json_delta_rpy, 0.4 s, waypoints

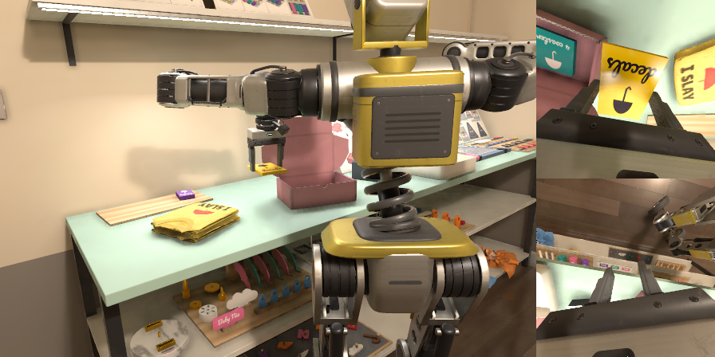R 329 -249 247, 0 0 -100, -90 44 0, 41. L 364 294 145, 9 6 -99, -46 89 1, 83. Base. Camera -764 200 387, 97 8 -24, 7 -100 -4

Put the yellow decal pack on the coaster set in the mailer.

{"right": {"position": {"x": 0.0, "y": -0.1, "z": 0.1}, "rotation": {"roll": 0.1, "pitch": 0.0, "yaw": 0.0}}, "left": {"position": {"x": 69.4, "y": -141.8, "z": -6.6}, "rotation": {"roll": -0.4, "pitch": 0.1, "yaw": -6.4}, "grip": 0.71}, "base": {"forward": -0.1, "left": 0.0, "turn_left": 0.0}}
